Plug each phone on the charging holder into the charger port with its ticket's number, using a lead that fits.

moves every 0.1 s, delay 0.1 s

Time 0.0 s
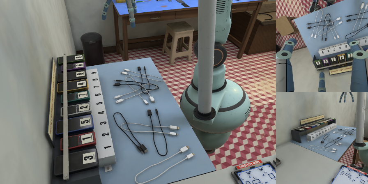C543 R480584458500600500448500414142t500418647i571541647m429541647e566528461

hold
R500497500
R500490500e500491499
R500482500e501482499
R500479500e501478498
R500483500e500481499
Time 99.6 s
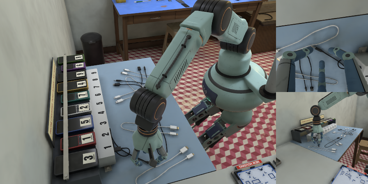C543 R503660343501600499407501535045t500464647i524514649m476514649e552564407

Ri492496499m507496499
Ri492495498m507496499
Rm507496499
Ri497498499
hold
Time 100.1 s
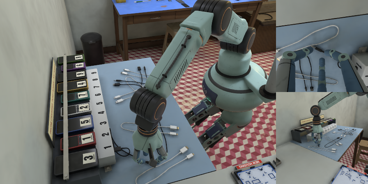C543 R503660343501600499407501535029t500464647i513507647m486508648e552564407

hold
R499504500
R498508500
R498509500501500499500
R499508500
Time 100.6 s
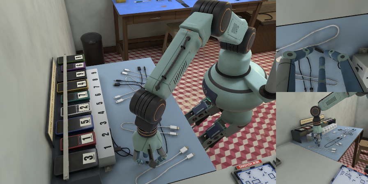C543 R503661342501600499407501535026t500464647i512507647m488507647e551565406

R501507500500500500500
R501505500
hold
hold
Rt500501500i498499500m503498500
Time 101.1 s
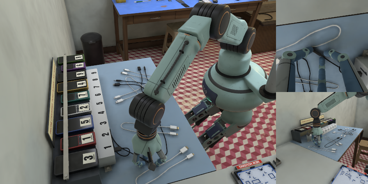C543 R503664342501600500406501535026t500464647i512507647m488507647e551567406

Ri494497499m506496499
Rt500502499i494496498m506497498
hold
Rt500502499i492496497m506497497
Rm508496495
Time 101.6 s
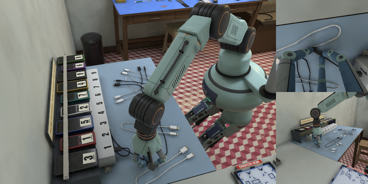C543 R503664343501600500407501535021t500465646i509505647m492505647e551567406

Rt500501501i492497497m510495494
Ri490497496m511496494
Ri489497495m511497494
Ri488498494m512498494
hold
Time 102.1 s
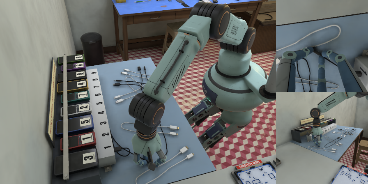C543 R503664343501600500407501535019t500465647i508503647m492503646e551567406

hold
R499499500499500498500
R498496500498500495500
R496494501496500490500t500499499i497500498m504500498
R496494501494500485500i495499497m506499498
R495495502493500482500t500499500i493499496m509499497
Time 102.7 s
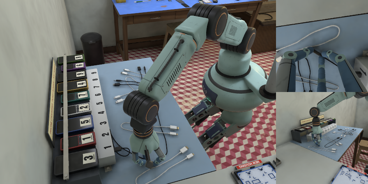C543 R502663343509599497407510535019t500465647i508503647m492503646e548569407

R496496501492500482500i490499495m510499496
R496497501492500483500i488499494m512500495
R497498501493500483500i487499494m513500494
R497499501493500482500
R497500501493500483500
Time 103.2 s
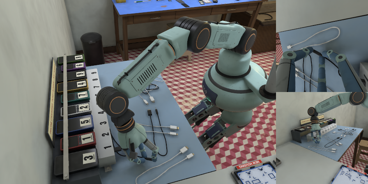C543 R501660343540590485416543532020t500464647i508504647m493504646e538582409

R498500501496500490500
R499500501499500496500
hold
hold
hold
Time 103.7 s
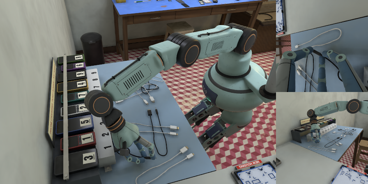C543 R501660343555581480424558529020t500464647i509504647m493504646e534595409

Rt500505503i494498498m503498498
Ri491497496m504498497
Rt500507502i489497495m506497496
Rt500511499i488498494m509497495
Rt500512498i488498494m512498494
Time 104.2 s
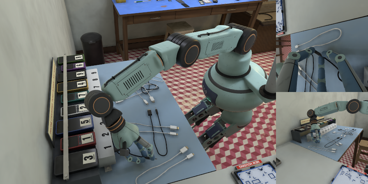C543 R501660343555581480424558529015t500470650i507503646m491503646e534595409

Rt500513498i488499494m513500494
Rt500512497i487500494m513501494
hold
hold
R498486502494508497500
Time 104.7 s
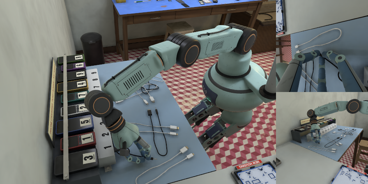C543 R501660343555581480424558529006t500486647i506505647m491505647e534595409

R495473504488518494500
R493467508485525493500
R494471507485530492500
R494476506487533493500
R494481507490534494500
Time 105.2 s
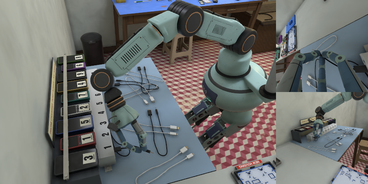C543 R498646344547566442446574540006t500486646i506505647m491505647e534572422

R495484507493535496500
R496487507495536497500
R496488506498537497500
R495490506501536498500
R495492505503535498500
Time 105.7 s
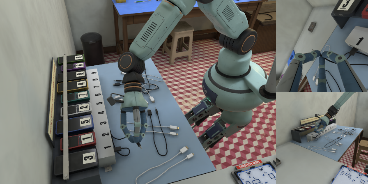C543 R493638346502557418484582556006t500486646i506505647m491505647e546548434

R494493505505536497500
R493494505507536495500
R492495504508534494500
R493497502507526494500
R495499500504520495500
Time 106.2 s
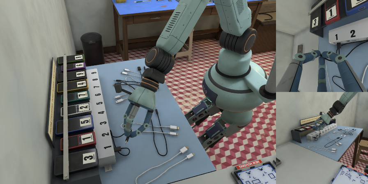C543 R488634350460566437529575560006t500486646i506505647m491505647e561537435

R495499500503516496500
R495499500503516497500
R493499501503520497500
R490501501503528496500
R487503501504533493500
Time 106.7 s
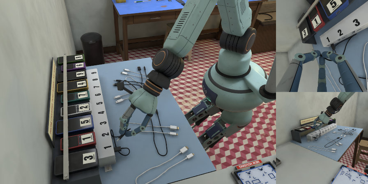C543 R485635351446573458554568549006t500486646i506505647m491505647e563537431

R486505500504535490500
R486507500502532488500
R486509499501527488500
R489507500501519491500
R495504500
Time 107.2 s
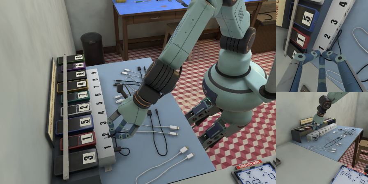C543 R477638352448585493584552512005t500486646i506505647m491505647e559547419

hold
R500499500500500500500
hold
hold
hold
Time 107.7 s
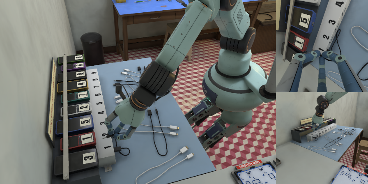C543 R476639352450586495586551509005t500486646i506505647m491505647e557549417

hold
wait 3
R497501499499502504500
R495501498499504508500
R494501498500504510500
R494500498500504510500
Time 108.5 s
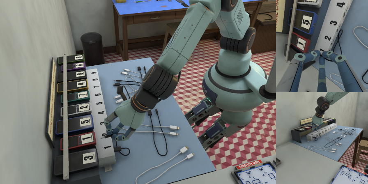C543 R475639351443582496582557505005t500486646i506505647m491505647e557549416

R496500499500503506500
hold
R500500500500500501500
hold
hold
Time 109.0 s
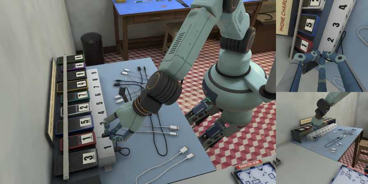C543 R474639351437578498578563502005t500486646i506505647m491505647e558550415

hold
R498499500500501498500
R497499499500501497500
R497500499500501498500
R497500499
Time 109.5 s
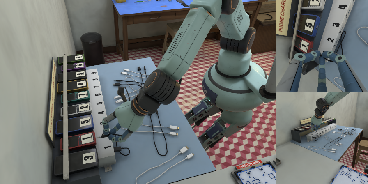C543 R473639351439579499579561502005t500486646i506505647m491505647e557551415

R497500500
R497500499
R497500499
hold
R499500500t500500501i499497498m505497498
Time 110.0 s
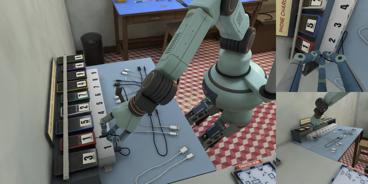C543 R471639350439579499579561501006t500486646i506505647m491505647e557552414

Ri498495497m507495497
Ri497493497
Ri494493495m508495496
Rt500502498i491494494m509495495
R499501499t500504497i489496494m511496494
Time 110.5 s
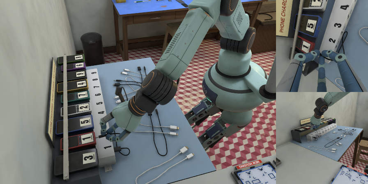C543 R471638350439579499579561501006t500485648i509502646m492503647e557552414

R497501499
R496501499
R496501499t500502500i495502499m503499498
R495501498i493503498m505499497
Rt500503501i490503498m507498496
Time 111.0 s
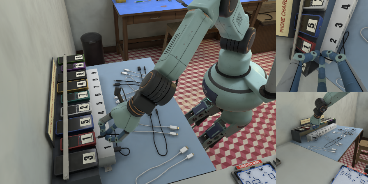C543 R470639350439579499579561501006t500486647i508503646m492505647e556553414

R498500500t500503500i489502496m510495494
Ri489500495m509493494
Ri488497494m509492494
R499501500500499502500
R499501501499497508500
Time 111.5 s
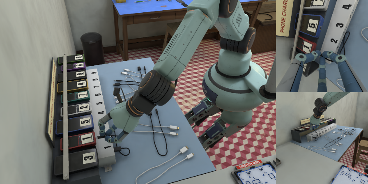C543 R470639350439579499579561501006t500487647i507506647m491507647e556553413

R500501501498496514500
R501501501498495517500t500498499i498497498m506496497
R501502501498494517500t500496499i497495497m507494497
R500502501498494517500i497495496m508495496
R500501500497494517500t500499500i494496495m508495496
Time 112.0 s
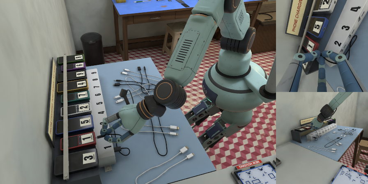C543 R470639350421561490561579505006t500486646i508503646m491504647e559550415

R500501500497494517500t500501500i491497495m509495495
R500501501497494517500i490499496m510496495
R501501501497494518500
R501501500498494518500
R500501500498494517500
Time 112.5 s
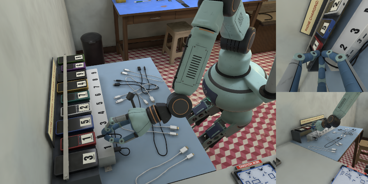C543 R471639350408534478533594506005t500486646i508502646m492504647e558552413

R501500500497495515500
R500500500498497509500
R500500500
hold
Ri495501499m505499498
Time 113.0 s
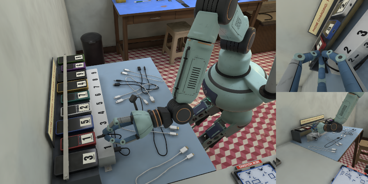C543 R471639350405517472517599505005t500486646i508503646m492504647e555557410

Rt500502501i502503500m500501499
Ri504504500m499501499
Ri504503500m497501499
Rt500501500i505502500
Ri501500500m499500500
Ri499499500
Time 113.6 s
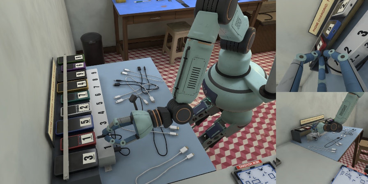C543 R471639350405517472516599504010t500488647i512506646m489506646e555557410

Ri497499501
hold
Ri498500500
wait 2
R501502500
R502503499
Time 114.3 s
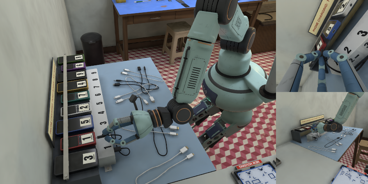C543 R471639350405517472517599504008t500488647i510506647m489505646e555557410

hold
hold
hold
Rt500509497i492495496m508496497
hold
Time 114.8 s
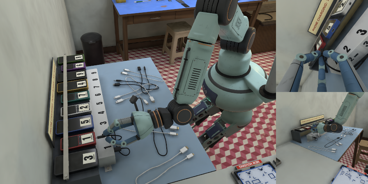C543 R471640350405517472517599504008t500488647i510506647m489505646e555557410

Ri492495496
Rt500507497i487494493m512495495
Rt500510495i482492489m516493491
Rt500513492i480491487m519493489
Rt500516490i480491486m521492487
Rt500518488i479492486m521493486
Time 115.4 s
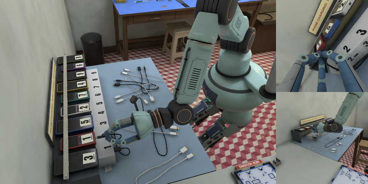C543 R472640350405517472517599504000t500494646i507503645m492504646e555557410

Rt500519487
R500501500
hold
hold
R498500500
R497500499
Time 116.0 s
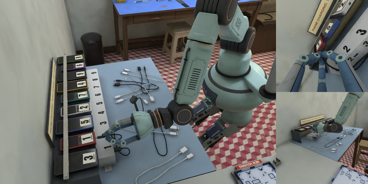C543 R471640350405517472516599504000t500495645i507504645m493504645e555558410

R496500499
R495500499t500504497i492495495m509494495
R494500499t500506496i488493492m513492492
R494500499t500507496i483491489m516490491
R494500499t500509495i480491487m516491490
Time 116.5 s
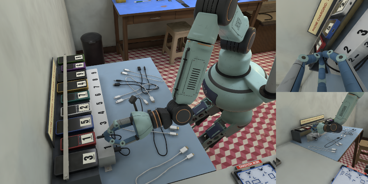C543 R471640350405517472517599505000t500495644i508503645m493504645e555558410

Rt500510495i480492486m517491489
Rt500511495i479492486m520493487
hold
hold
R495501499
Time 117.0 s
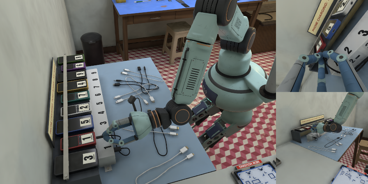C543 R470640350405517472517599505000t500497644i508505645m493502645e554558410

R493501498t500501499i489493495m508499496
R492501498t500501498i485490492m511498494
R491501498t500502496i484490490m512498493
Rt500503496i481491489m516497491
Rt500504497i479493486m519496488
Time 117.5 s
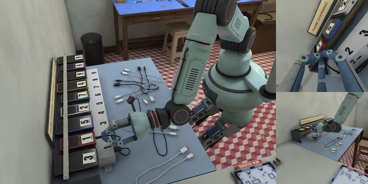C543 R469640349405517472517598505000t500496643i509501646m493502645e554559410

Rt500506499i477495486m522496487
hold
hold
R496502499t500501501i489499494m509497496
R497502499i484498491m513495494
R499502500t500500501i480497488m517494491
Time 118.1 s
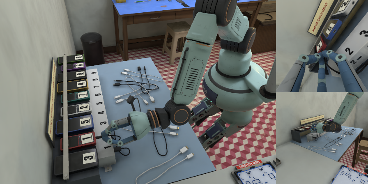C543 R469640349405517472517599504000t500497643i508502646m493503645e554558410

R500502500t500501500i477497486m519493489
R501501500t500502499i476498485m521493486
R502501500t500503497i475499485m522495485
hold
hold
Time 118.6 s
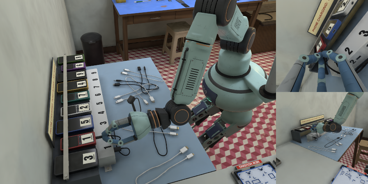C543 R469640349405517472516599504000t500496644i508503645m493502646e554558410

hold
Rt500487503i506506501m493506501
Rt500478503i513510501m487510501
R502501500t500479503i514511501m485511501
Rt500492501i510507501m490507501
Rt500501500i502501501m498501501
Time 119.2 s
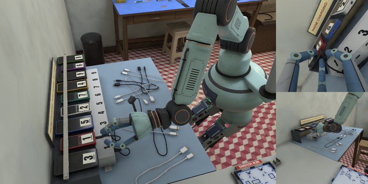C543 R470640350405517472517599505029t500476647i519512646m481511646e554558410

hold
R501499500i498498500
R502499501
R502498501
R504494501
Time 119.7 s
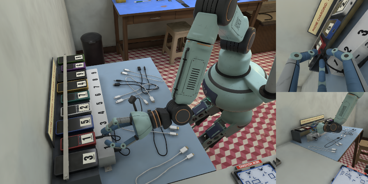C543 R470640350405517472517599505028t500478647i519511647m481511647e555558410

R507489502
R511482503
R514477504
R517473505
R517472505
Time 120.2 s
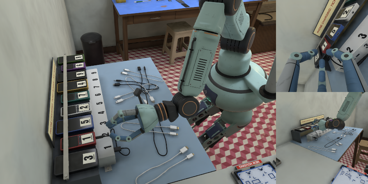C543 R476631351405517472516599504027t500479647i519511647m481511647e559551413

R515473504
R513477503
R508487502
hold
hold
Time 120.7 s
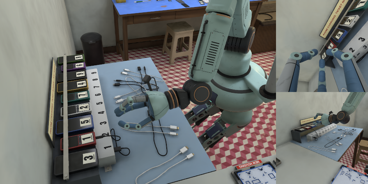C543 R482620353405517472517599504027t500479647i519511647m481511647e566542419

hold
R506500500508493499500t500494500i505503500m495503500
R512500500515486498500t500485500i512507500m488507500
R516501502521481498500i512507500
R518503501524478498500
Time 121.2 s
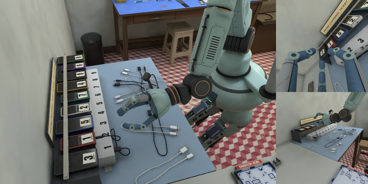C543 R486621353410523463516596521044t500469647i525515647m475515647e567539423

R519504500525476500500
R518505500525476501500
R519506500525476502500
R518507500524476503500
R518507500524476504500
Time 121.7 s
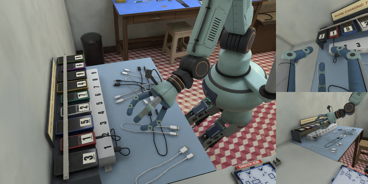C543 R497624353430543443493575566056t500464647i531518647m469518647e571531435

R518507499524476505500
R518507499524475506500
R517508499523475506500
R517509499523476507500
R517509498522475507500
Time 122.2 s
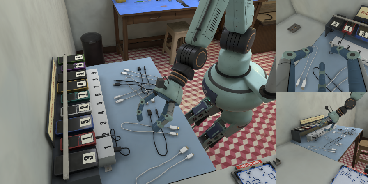C543 R507629353450563440452538579056t500464647i531518647m469518647e574528440

R518509497522474507500
R516510499521474506500
R517512498520472505500
R517513498519471505500
R517513497517470504500
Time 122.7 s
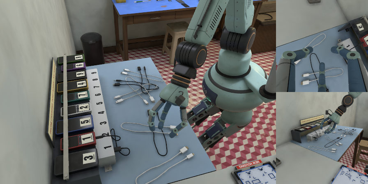C543 R516635353469580448415502553056t500464647i531518647m469518647e574528440

R516514498517470504500
R516515498517471503500
R516517498518471503500
R516518498518470503500
R515520498518470503500
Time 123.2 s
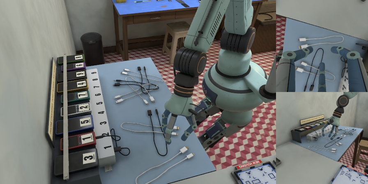C543 R526644353487593465401485497056t500464647i531518647m469518647e571532433

R515523497518471502500
R515526497518472502500
R513527498516475501500
R511524498513479500500
R506514499508488500500
